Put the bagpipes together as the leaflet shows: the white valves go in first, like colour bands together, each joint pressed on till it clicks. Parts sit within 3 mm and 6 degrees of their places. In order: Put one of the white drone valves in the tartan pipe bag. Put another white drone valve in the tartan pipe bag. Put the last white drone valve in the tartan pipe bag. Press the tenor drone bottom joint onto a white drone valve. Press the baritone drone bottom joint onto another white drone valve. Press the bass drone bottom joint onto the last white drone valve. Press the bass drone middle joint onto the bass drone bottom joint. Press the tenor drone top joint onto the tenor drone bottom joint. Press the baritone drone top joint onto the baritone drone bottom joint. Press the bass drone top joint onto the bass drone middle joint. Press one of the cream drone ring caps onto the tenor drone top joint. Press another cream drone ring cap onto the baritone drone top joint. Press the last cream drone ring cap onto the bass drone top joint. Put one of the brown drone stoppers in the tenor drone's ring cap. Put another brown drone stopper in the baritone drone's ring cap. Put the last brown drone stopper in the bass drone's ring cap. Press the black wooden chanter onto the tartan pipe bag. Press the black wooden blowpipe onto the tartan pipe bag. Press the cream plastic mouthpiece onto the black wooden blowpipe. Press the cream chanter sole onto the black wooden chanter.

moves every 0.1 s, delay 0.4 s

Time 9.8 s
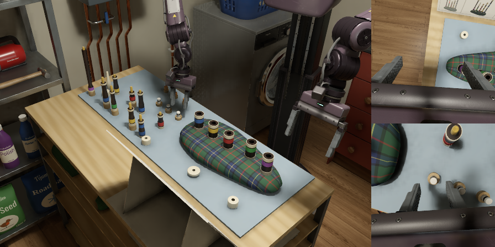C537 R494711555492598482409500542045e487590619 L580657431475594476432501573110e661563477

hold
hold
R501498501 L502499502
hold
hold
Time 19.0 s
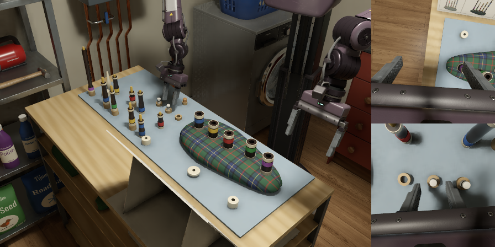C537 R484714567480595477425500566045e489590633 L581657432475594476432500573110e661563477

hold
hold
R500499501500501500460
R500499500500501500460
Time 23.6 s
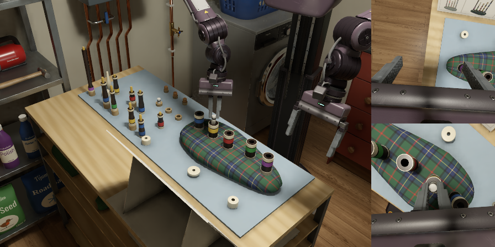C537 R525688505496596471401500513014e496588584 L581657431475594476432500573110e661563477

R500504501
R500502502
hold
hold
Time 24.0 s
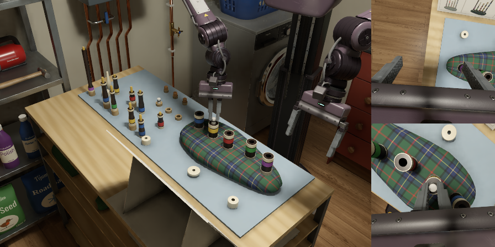C537 R525691505496595471401500513014e496589584 L581657431475594476432500573110e661563477

hold
hold
hold
hold
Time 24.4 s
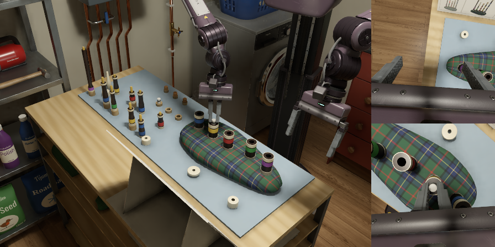C537 R525692505496595471401500513014e496590584 L581657431475594476432500573110e661563477

hold
R499500502500500500540
R499500502500500500540
R500499502500500500540
R500499501500500500540
R500499501500500500540
R500499501500500500533
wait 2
R497496503
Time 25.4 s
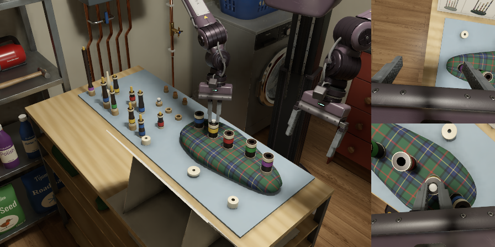C537 R525692505496596471401500513031e496590584 L581657431475594476432500573110e661563477

R492490506
R483485514
R472485525e485486527
R466490534500502500489e484486534
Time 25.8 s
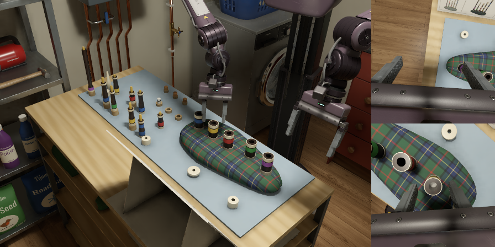C537 R525692505496596471401500513056e496589584 L581657431475594476432500573110e661563477

R467496541500504500500
R471503546500506500500
R475508547500507500500
R477513547500508500500
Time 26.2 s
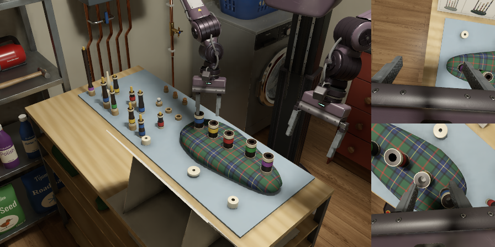C537 R516686512496596471401500513056e490584596 L581657431475594476432500573110e661563477

R477516546500509500500e498502538
R475517545500510500500e500500534
R473518543500510500500e502502532
R471519542500510500500e503502531
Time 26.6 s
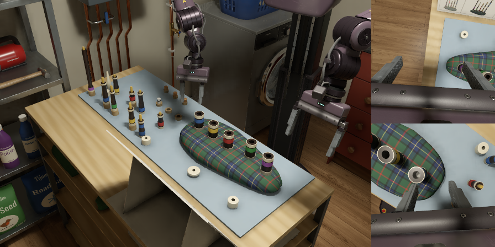C537 R504688532493596471403500522045e486584616 L581657432475594476432500573110e661563477

R470519541500510500500e504501526
R471519541500509500500
R473519542500509500500
R475518541500508500500
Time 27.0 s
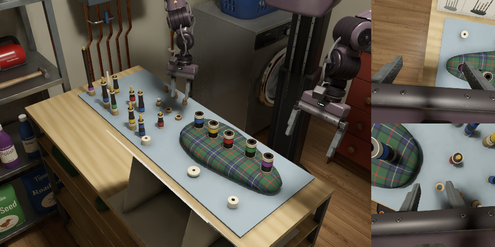C537 R492696551489596473407500537045e487584632 L581657432475594476432500573110e661563477

R480517536500506500500
R485516528500504500500
R491514518
R495509509500501501500
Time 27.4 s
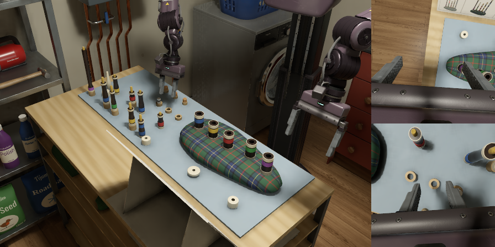C537 R480705569486596475413500549045e490585642 L580657432475594476432500573110e661563477

R499504503
hold
hold
hold
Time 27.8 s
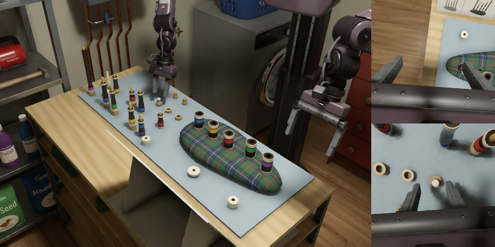C537 R473712580485596475416500554045e491586645 L580657432475594476432501573110e661563477

hold
hold
R501499499
hold
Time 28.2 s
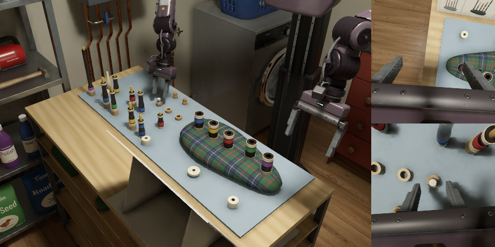C537 R473713580484596475416500554045e491586645 L581657432475594476432501573110e661563477

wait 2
R500505499
R499511498
R499511498
R499508498
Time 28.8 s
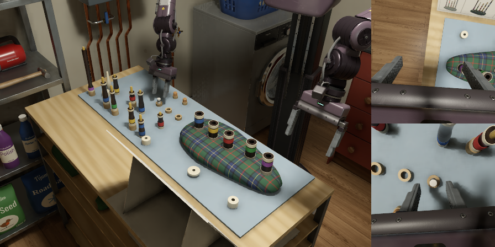C537 R473713580484596475416500554045e491586644 L580657432475594476432501573110e661563477

R500504499
hold
hold
R501499501499500500460
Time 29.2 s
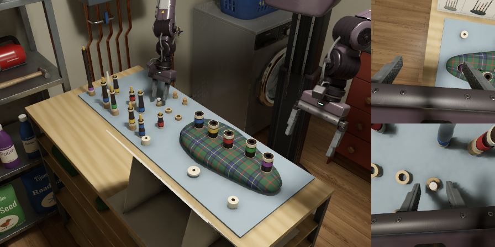C537 R472717579484596476416500554045e490589641 L580657432475594476432501573110e661563477

R501499500499500500460
R501499501500500500460
hold
hold
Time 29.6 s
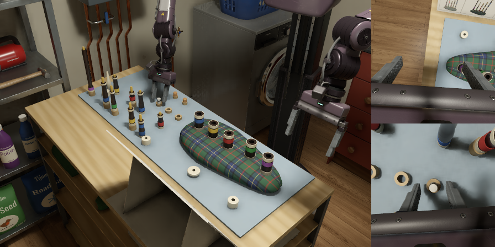C537 R472717579484596475416500554045e490589641 L581657432475594476432501573110e661563477

R501499500500500500469
hold
hold
R501498501
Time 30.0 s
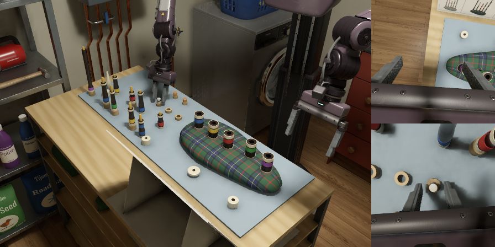C537 R472717579484595475416500554024e490589641 L580657432475594476432501573110e661563477

R501490501
R502480499
R508473492500499500500
R515471484500498500500
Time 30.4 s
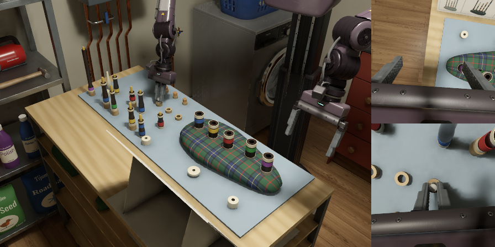C537 R472717579484595475416500554013e490589641 L580657432475594476432501573110e661563477

R524472474500496500500
R531475466500494500500
R536478463501493500500
R538479463500492500500
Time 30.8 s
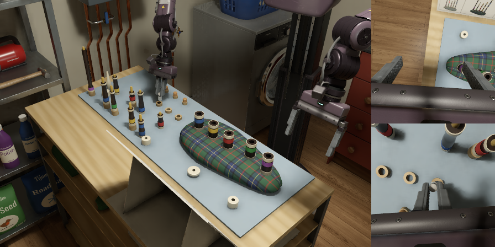C537 R476707575485595474415500553013e491585645 L580657432475594476432501573110e661563477

R539480465500491500500e493500471
R540480467500491500500e493498467
R540480467500491500500
R540482466500490500500
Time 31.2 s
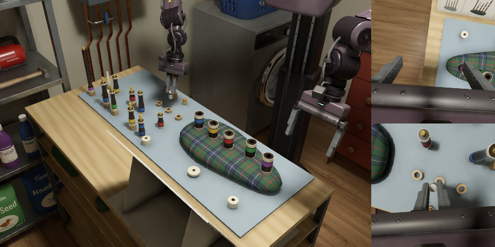C537 R490697559487596473410500544013e489585639 L580657431475594476432500573110e661563477

R539483463500490500500
R538484461500490500500e501501452
R535486459500490500500e504499450
R532488458500490500500e508499450
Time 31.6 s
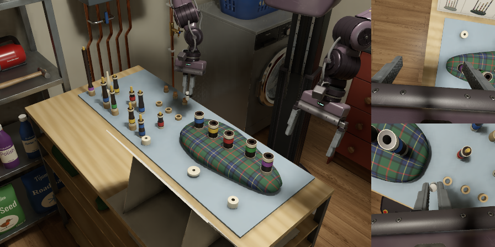C537 R507689544491595472405500530013e487585624 L581657432475594476432500573110e661563477

R530490456500491500500
R528492454500491500500
R525496451500492500500
R521499451499493500500e523503455
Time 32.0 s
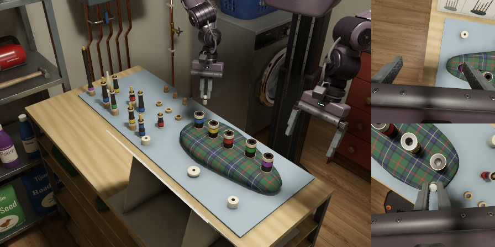C537 R522683525495596471401500515013e488585603 L581657431475594476432500573110e661563477

R518502456499494500500e524501460
R514504462499495500500
R509507474499497500500
R504508486500498500500
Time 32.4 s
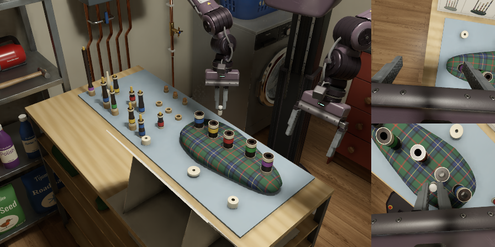C537 R533681504499596471400500503013e496587583 L581657431475594476432500573110e661563477

R501505495
hold
hold
hold
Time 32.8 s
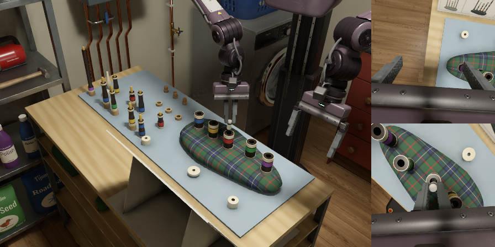C537 R538684491501596471400500498013e504589572 L581657431475594476432500573110e661563477

hold
hold
R499499502
R499499503
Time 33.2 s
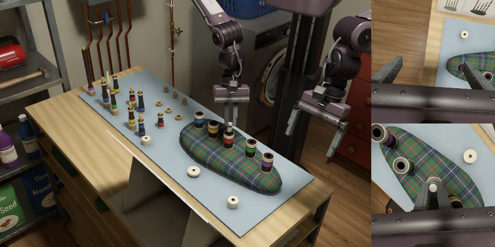C537 R538685490501596471400500497013e505589572 L581657431475594476432500573110e661563477

hold
hold
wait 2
R500502502
R500504502
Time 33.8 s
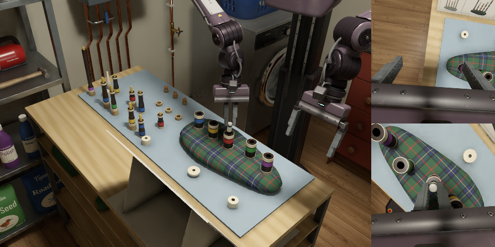C537 R537685490501596471400500497013e505589572 L581657431475594476432500573110e661563477

R499505502
R499505502
R500505502
R501505502
R500505502
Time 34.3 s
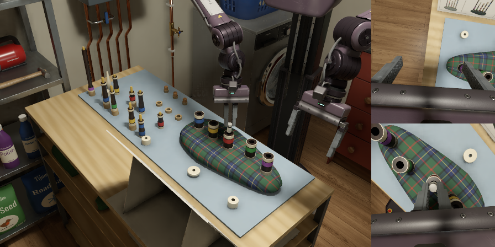C537 R537686490501596471400500497013e505590572 L581657431475594476432500573110e661563477

R500505501
R500505501
R500505502
R500504502
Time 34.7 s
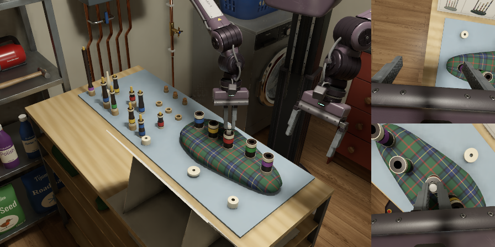C537 R537689491501596471400500497013e505591572 L581657431475594476432500573110e661563477

R500503502
hold
R500500501
hold
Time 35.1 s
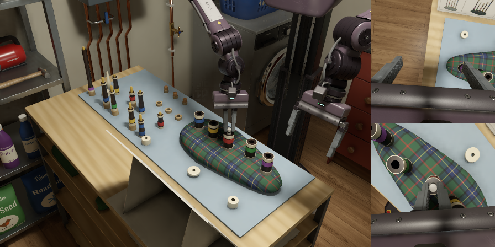C537 R537691490501596471400500497013e506593572 L581657431475594476432500573110e661563477

hold
R500499502499500500540
R500499502499500500540
R500499502500500500540
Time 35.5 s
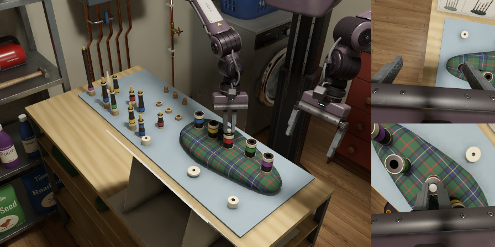C537 R537692490501596471400500497013e506593571 L581657431475594476432500573110e661563477

R500499502500500500540
R500499501500500500530
hold
hold
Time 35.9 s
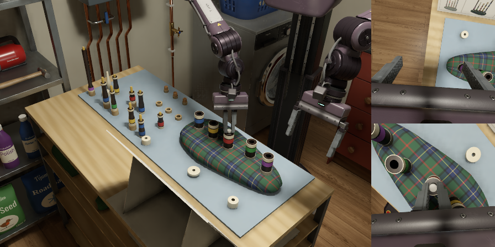C537 R537692490501595470400500497019e506593572 L581657431475594476432500573110e661563477

hold
R497496504
R491490509
R482486516500501499500
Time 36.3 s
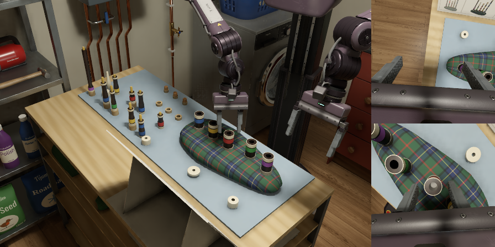C537 R537692490501596470400500497053e506593571 L581657431475594476432500573110e661563477

R471485524500502499500e480487522
R463486530500502500491
R460489534500503500500
R461493535500504500500
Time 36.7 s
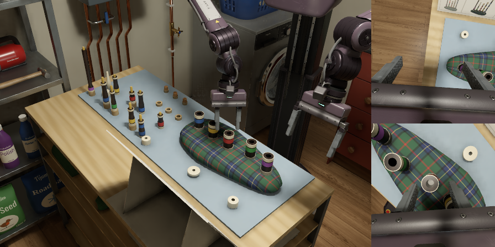C537 R533689494501596470400500498056e502591576 L581657431475594476432500573110e661563477

R462496536500504500500e484493536
R462499537500504500500e487494536
R463502538500504500500e489495538
R464505539500505500500e492497537
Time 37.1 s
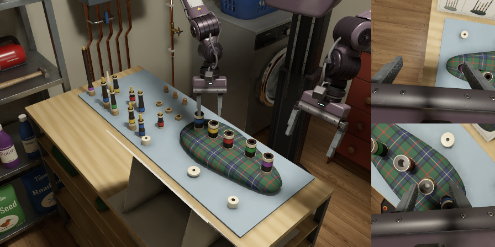C537 R517684507500595470400500503050e492586592 L581657432475594476432500573110e661563477

R464506539500505500500e495499535
R465506539500505500500e497499535
R465505539500505500500e499498533
R465504540500505500500e501498531
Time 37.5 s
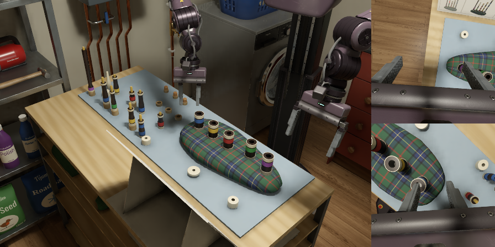C537 R500685524498595470400500509047e487583610 L581657431475594476432500573110e662563477

R465502539500505500500e502497531
R465502539500505500500e503496528
R465502538500504500500
R465503538500504501500
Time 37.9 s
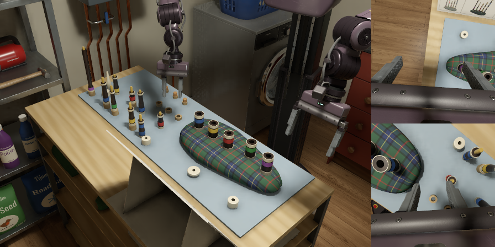C537 R485687541496595471401501517047e486582626 L581657432475594476432500573110e661563477

R465504538500504501500
R464506538500503500500
R465508537500502500500
R467509534500502500500
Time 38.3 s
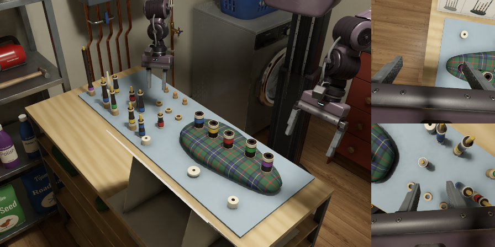C537 R469689558493595471403500523047e489581639 L581657432475594476432500573110e661563477

R471510529
R477510522
R485510513e497503491
R492508506e497502490
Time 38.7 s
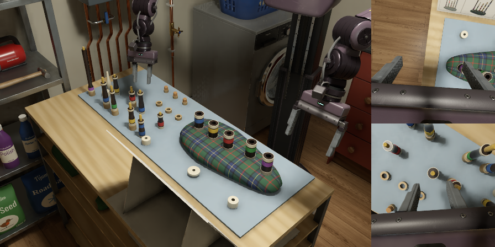C537 R453692574493595471404501527047e491581646 L580657432475594476432501573110e661563477

Re498501493
hold
hold
R502499501
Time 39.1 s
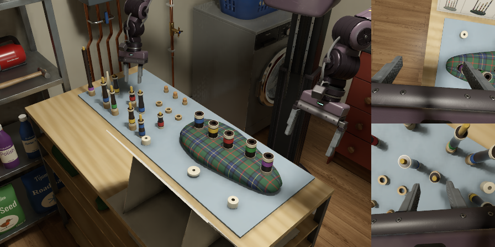C537 R445697580493595471404501527047e490582645 L580657432475594476432501573110e661563477

hold
hold
R502499499
hold
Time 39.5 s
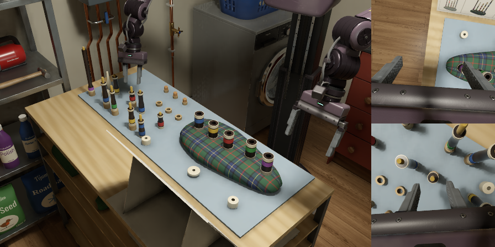C537 R446697580492595471404501527047e490582644 L580657432475594476432501573110e661563477

hold
hold
R501507498
R500516495
R499522493
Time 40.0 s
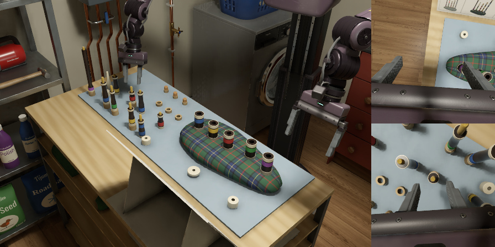C537 R446697580492595471404500527047e490582644 L580657432475594476432501573110e661563477

R499523492
R500519494
R501512496
R501504499500500501500
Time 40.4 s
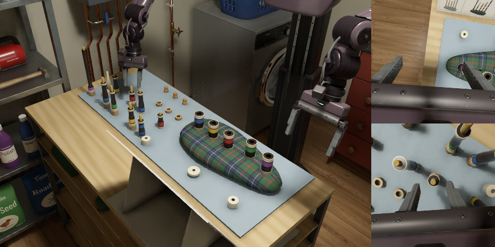C537 R445704578493595471404501527047e489586639 L580657432475594476432501573110e661563477

R501500501
hold
R501499500500500500460
R501499500500500500460
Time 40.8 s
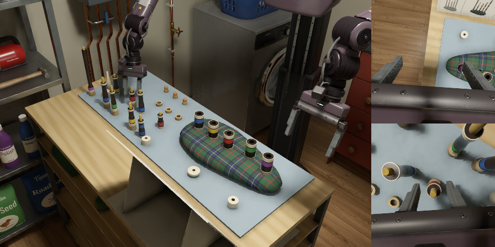C537 R445710576492596471404500527047e489589635 L580657432475594476432501573110e661563477

R501499500500500500460
hold
R502498501500500500461
hold
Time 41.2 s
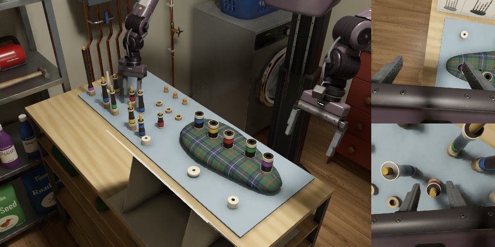C537 R445710576492596471404500527047e489589634 L580657432475594476432501573110e661563477

R502497500
R502488500
R502476500
R503461500
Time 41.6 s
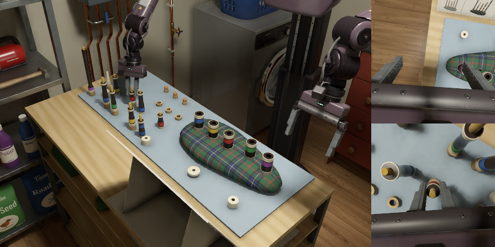C537 R445710576492596471404500527023e489589635 L580657432475594476432501573110e661563477

R506451499e503480520
R513448496e504480520
R521450491e505484518
R531458485
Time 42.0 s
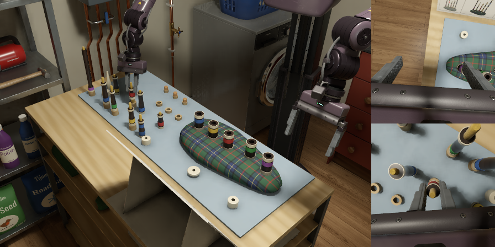C537 R445700576492595471404500527022e489585640 L580657432475594476432501573110e661563477

R539468479
R544480474
R546488470500498500500
R545494466500497500500
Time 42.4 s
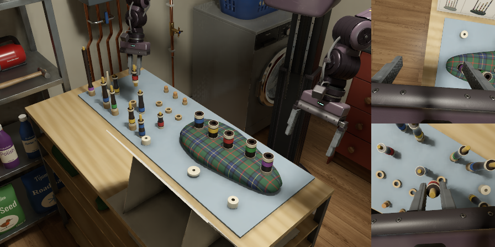C537 R453679572492595471404500527022e492578650 L580657432475594476432501573110e661563477

R543497463500497500500
R541498460500496500500e488499462
R539499459500495500500e489498457
R537499458499495500500e492500455
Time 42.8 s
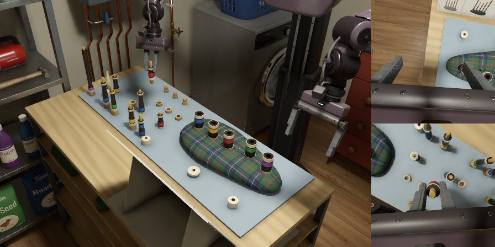C537 R472673559492596472403500525022e491577646 L581657432475594476432501573110e661563477

R538499459500494499500e495503453
R538497459500494499500e498501451
R539496459500495500500
R539497460499495501500
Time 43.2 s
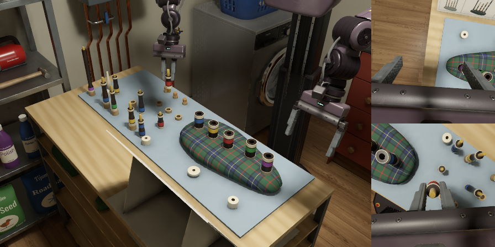C537 R489673540494595471402500519022e486577629 L580657432475594476432501573110e661563477

R540497461499494500500
R540497462500494500500e512503451
R540498462500495500500e516501450
R540501462500496500500e520503451
